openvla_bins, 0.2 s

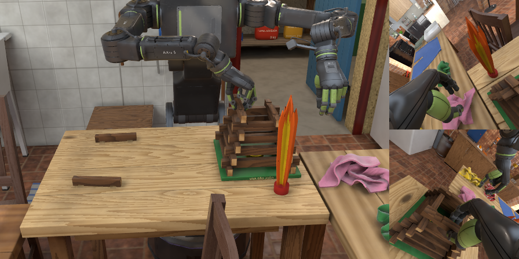R 141 -74 1299, 1 88 47, 100 -4 5, 13, tips 15 33 124, 24 61 125, 6 61 125, -10 43 56, -22 41 51. L 378 -65 1228, 1 88 47, -7 -47 88, 30, tips 15 -24 124, 24 -69 125, 6 -70 125, -10 -40 66, -22 -40 59. Base. Camera 733, -1 -89 -46

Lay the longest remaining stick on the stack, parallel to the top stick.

133 129 132 127 129 129 0 128 128 128 128 128 128 128 128 128 128 128 128 128 128 128 128 128 128 128 128 128 80 128 128 128 128 128 128 128 128 128 128 128 128 128 128 128 128 128 128
